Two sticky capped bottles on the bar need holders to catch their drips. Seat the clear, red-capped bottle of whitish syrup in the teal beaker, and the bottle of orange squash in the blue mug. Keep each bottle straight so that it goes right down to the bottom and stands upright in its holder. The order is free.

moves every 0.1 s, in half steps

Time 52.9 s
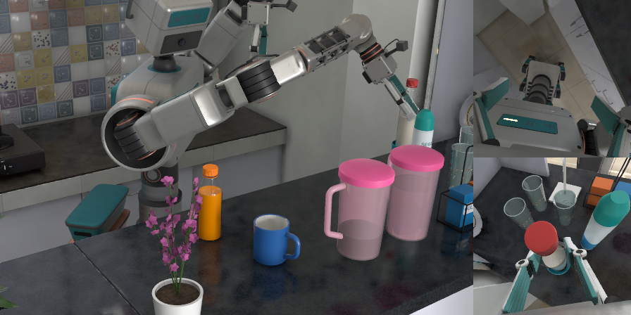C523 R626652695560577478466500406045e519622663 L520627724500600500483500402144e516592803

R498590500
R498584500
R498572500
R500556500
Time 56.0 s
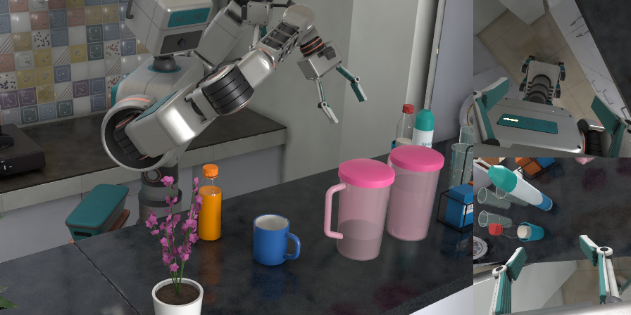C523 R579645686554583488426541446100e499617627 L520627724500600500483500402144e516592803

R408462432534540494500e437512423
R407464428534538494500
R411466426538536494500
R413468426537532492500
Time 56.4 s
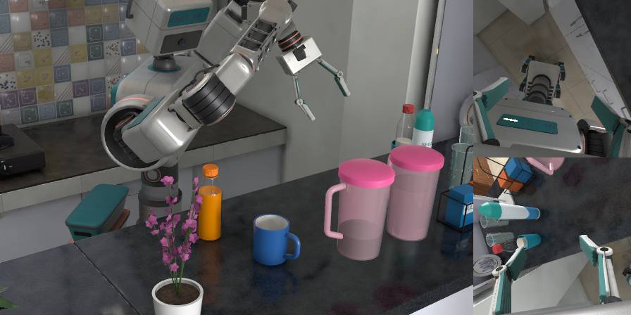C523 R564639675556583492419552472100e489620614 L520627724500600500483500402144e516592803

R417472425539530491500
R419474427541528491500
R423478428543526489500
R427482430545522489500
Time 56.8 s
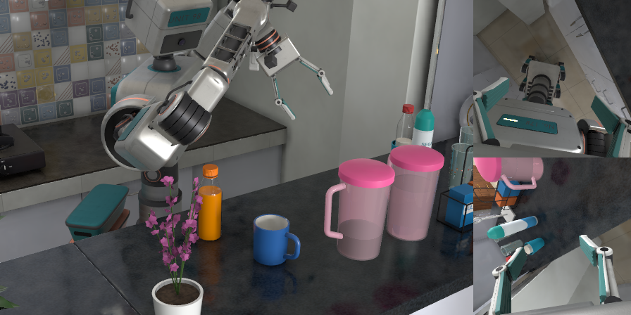C523 R551635663560580501420560498100e475628601 L520627724500600500483500402144e516592803

R430486432545520489500
R434490433545520489500
R434494435545520489500
R434498437545518489500
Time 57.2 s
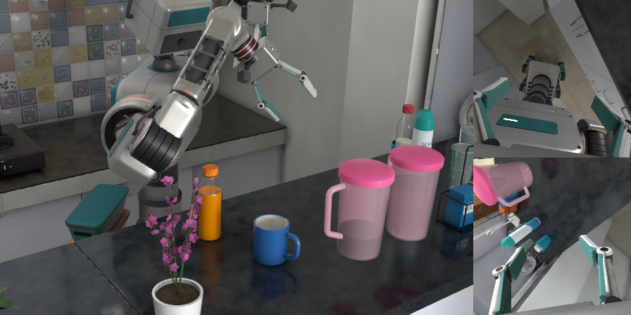C523 R540633652566573514426563522100e461640591 L520627724500600500483500402144e516592803

R434502437545518489500
R432504435545520491500
R428508432545522493500
R423512430545522493500
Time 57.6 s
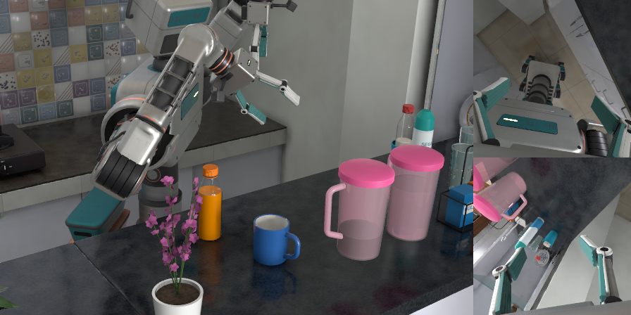C523 R529634642573564524433559546100e441653585 L520627724500600500483500402144e516592803

R417518423544526497500
R408522416540528501500
R401524409537530506500
R396528403532530512500e385558530
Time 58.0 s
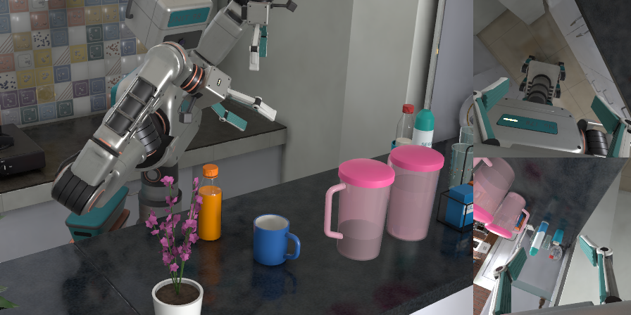C523 R515637629577558527442546567100e417665587 L520627724500600500483500402144e516592803

R396530401526530519500
R396530399521530526500
R398528401518530532500
R402526405517530538500
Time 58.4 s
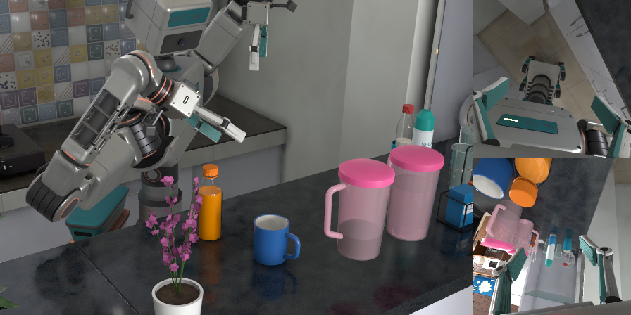C523 R498641613575563522450530582100e403671592 L520627724500600500483500402144e516592803

R409522410517528542500e469472514
R416520415517528542500e477462511
R423516422519526542500
R429514430519524540500
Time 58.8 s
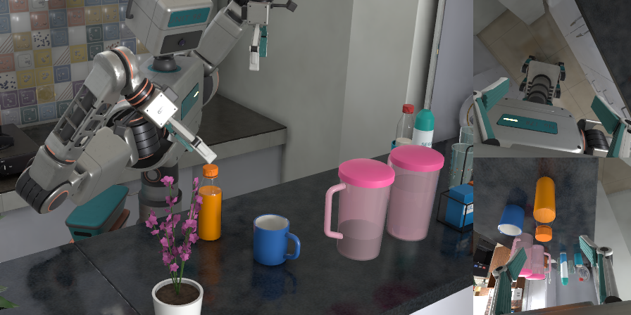C523 R484645599563576519459511591100e398666595 L520627724500600500483500402144e516592803

R450508451515518528500
R475504473508510517500
hold
hold
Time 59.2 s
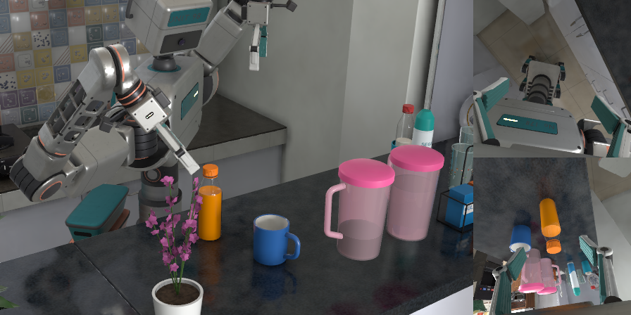C523 R478646593554582520465500594100e395660596 L520627724500600500483500402144e516592803

hold
hold
R513522505
R527546509
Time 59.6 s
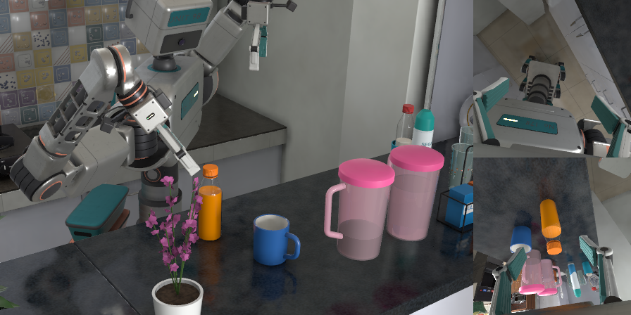C523 R479647593554582520466500594100e395660596 L520627724500600500483500402144e516592803

R544572515
R555586520e502552498
R559592521e500548500
R557588522e500544500
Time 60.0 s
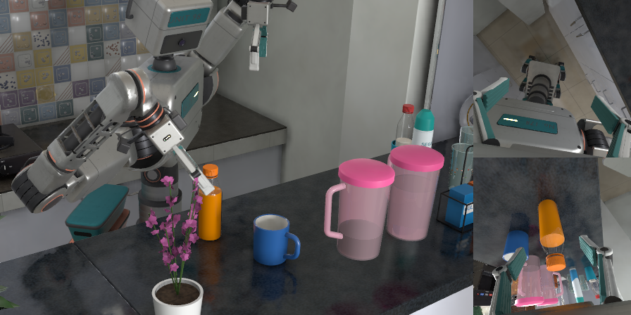C523 R487661596554582520466500594100e396668596 L520627724500600500483500402144e516592803

R546572519e502532500
R536556514
R521534510
hold
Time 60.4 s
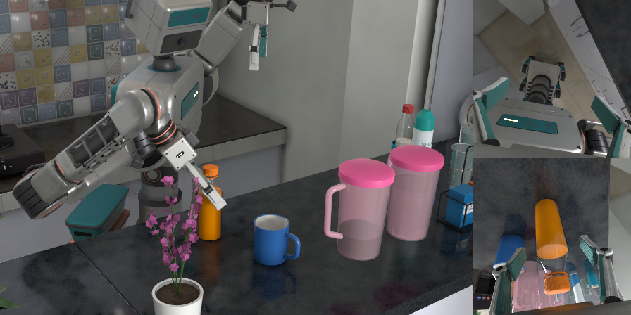C523 R492669598554582520466500594100e396672596 L520627724500600500483500402144e516592803

R504506502
R502502500500502500460
R500500500500502500460
R500500500500500500460
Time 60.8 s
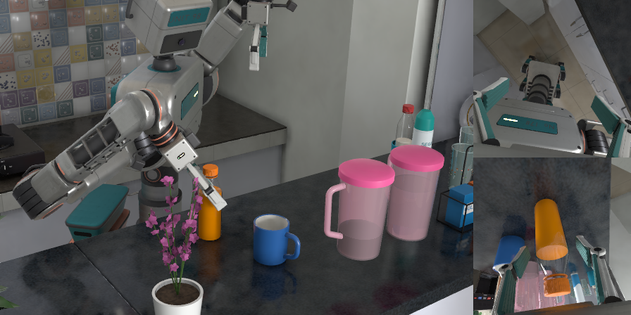C523 R493670598554582519466500594075e396672596 L520627724500600500483500402144e516592803

R500500500500500500462
hold
hold
hold
hold
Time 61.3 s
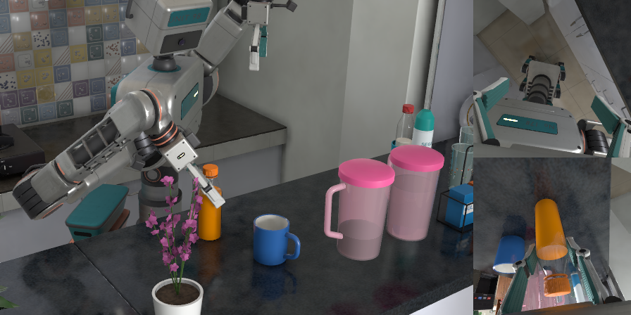C523 R493670598554582519466500594053e396672596 L520627724500600500483500402144e516592803

R500500500500500500495
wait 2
R500476500
R500452500
R500426500
R500416502
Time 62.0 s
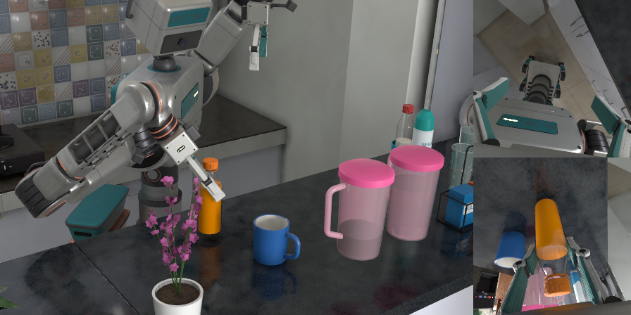C523 R493664598554582519466500594053e398670594 L520627724500600500483500402144e516592803

R500434502
hold
hold
hold
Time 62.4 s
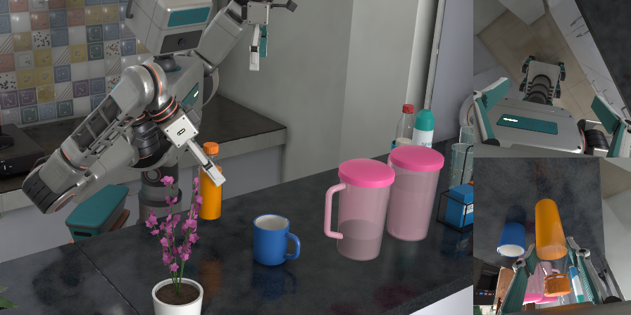C523 R493656598554582519466500594053e403666592 L520627724500600500483500402144e516592803

hold
hold
R515476490500502500500e533494486
R532456478500506500500
R558438463500510500500
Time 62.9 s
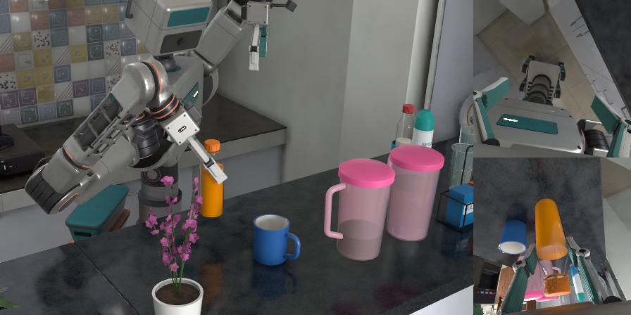C523 R494653597554582519467500594053e406665591 L520627724500600500483500402144e516592803

R579434451500514500500
R596442441500514500500
R603452434500514498500
R609468431500514498500
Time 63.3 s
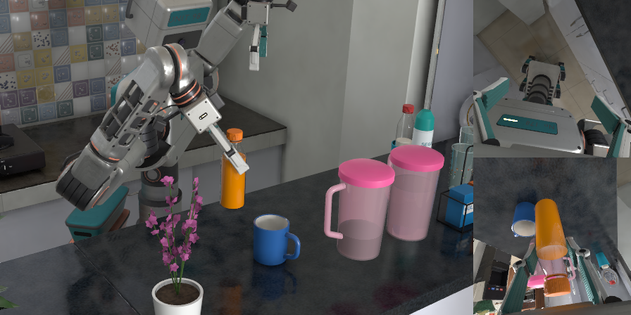C523 R508644588555582515474500596053e426660586 L520627724500600500483500402144e516592803

R607482431498516498500
R596492439498514500500e587482500
R579498449498512500500e557482503
R552500464e532486502
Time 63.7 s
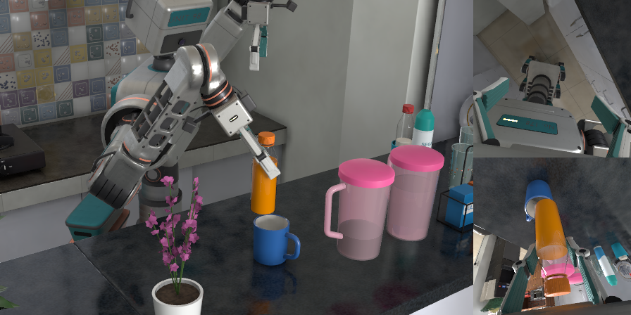C523 R524642578556582512480499598053e442658585 L521627724500600500483500402144e516592803

hold
hold
hold
hold
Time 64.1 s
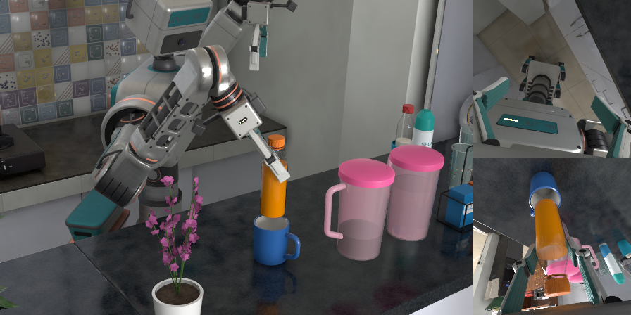C523 R527642575556582510482500598053e444657585 L520627724500600500483500402144e516592803

hold
R500516500
R502534500
R502558500
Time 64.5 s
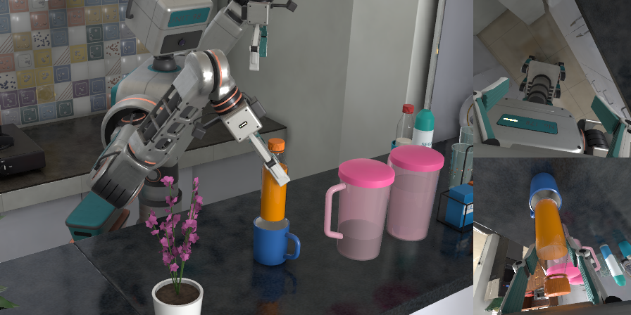C523 R528645575556582510482500598053e442658585 L520627724500600500483500402144e516592803

R500574500
R498584500
R498586502
R498580502
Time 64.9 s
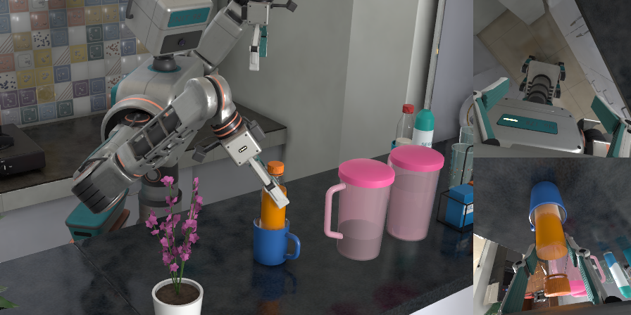C523 R528659575556582510482501598053e432661585 L520627724500600500483500402144e516592803

R498570502
R498554500
R498538500
R498522500
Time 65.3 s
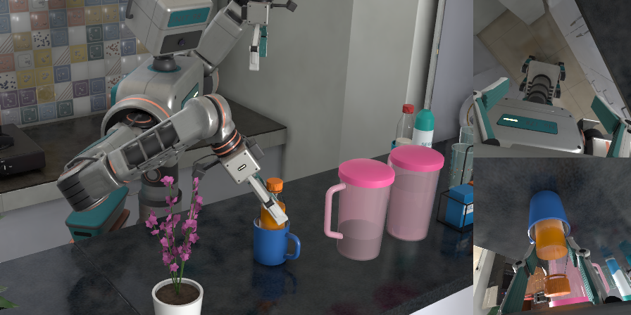C523 R528668575556582510482500598053e424661586 L520627724500600500483500402144e516592803

hold
hold
hold
hold
R500502500500500500533
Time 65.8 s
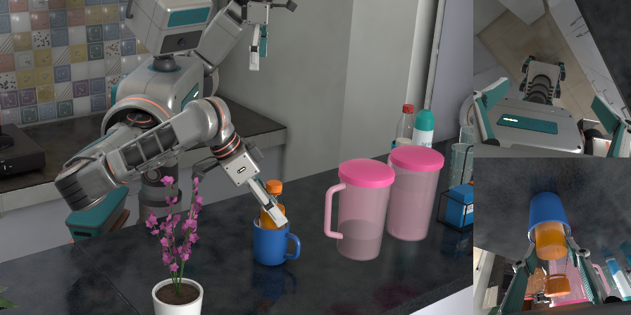C523 R527668575556582510482500598053e422661586 L520627724500600500483500402144e516592803

hold
hold
hold
hold
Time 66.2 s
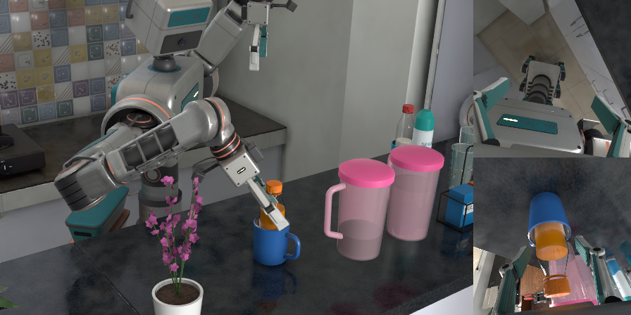C523 R528669575557582510482500598086e422661586 L520627724500600500483500402144e516592803

hold
R498496500
R486476498
R467450494
R449424492
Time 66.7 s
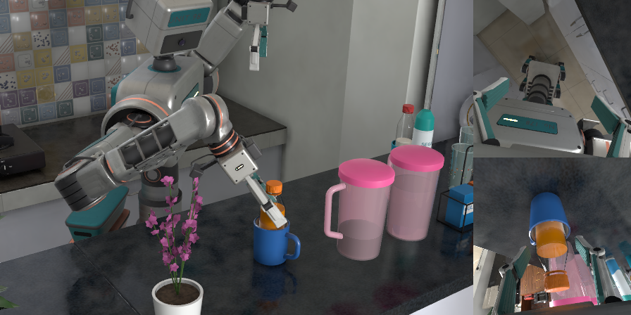C523 R526666575557582510482500598086e422661586 L521627724500600500483500402144e516592803

R436408489
R430400488
R430400488
R447422492
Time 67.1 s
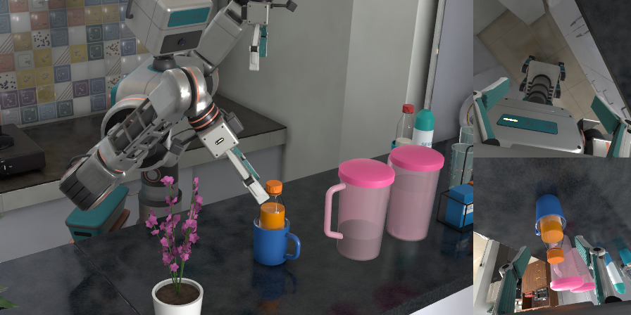C523 R515650573557582510482501598086e426660586 L520627724500600500483500402144e516592803

R465448496
R480470498
R486480500
R488484497
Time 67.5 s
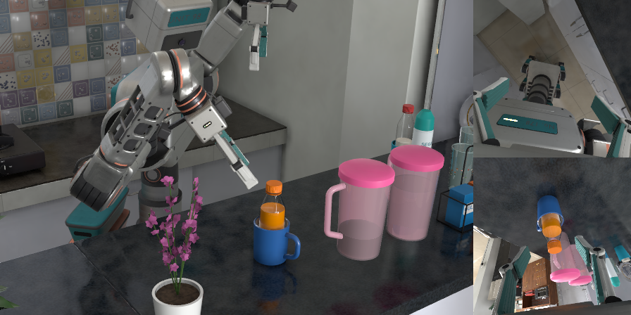C523 R510643572557582510482500598086e431660585 L520627724500600500483500402144e516592803

R488486499
R490484499
R490484499
R490482499
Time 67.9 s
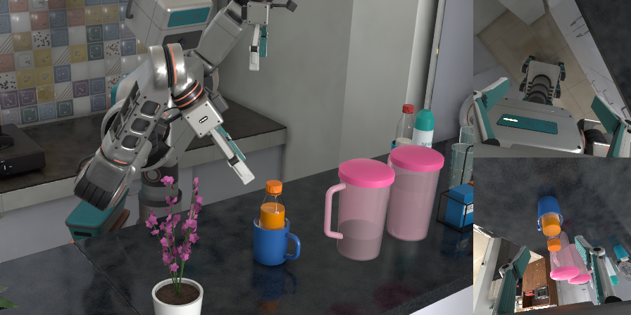C523 R508641572557582510482500598086e433659585 L520627724500600500483500402144e516592803

R490482499
R490484497
R492488497
hold
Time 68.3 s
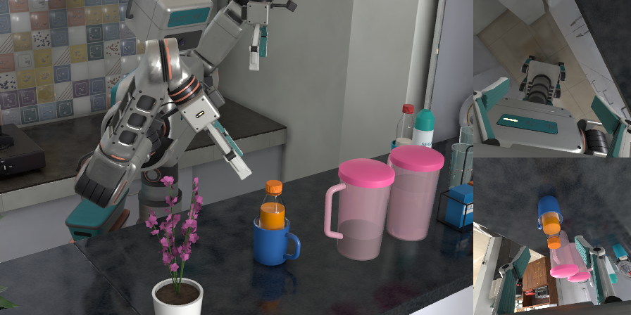C523 R507638572557582510482500598086e433658585 L520627724500600500483500402144e516592803

hold
hold
hold
hold
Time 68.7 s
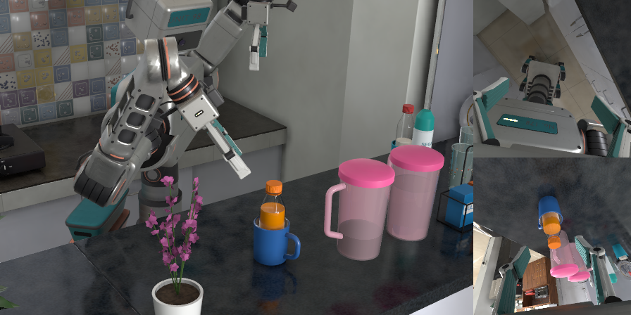C523 R507638572557582510482500598086e432657585 L520627724500600500483500402144e516592803

hold
hold
hold
hold
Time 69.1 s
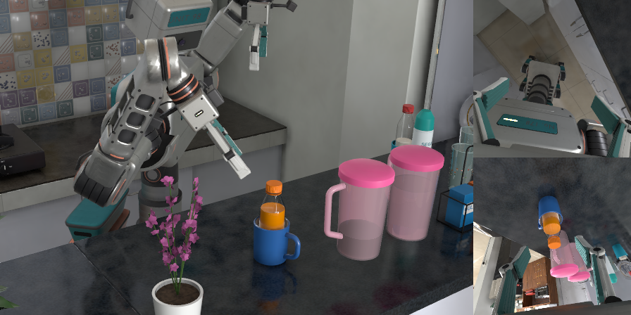C523 R506638572557582510482500598086e432657585 L520627724500600500483500402144e516592803

hold
hold
hold
hold
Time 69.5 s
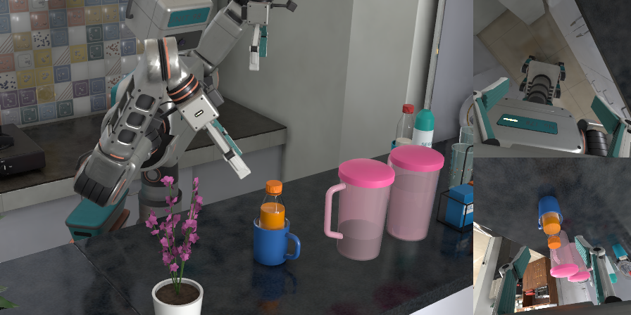C523 R506638572557582510482500598086e432657585 L520627724500600500483500402144e516592803

done
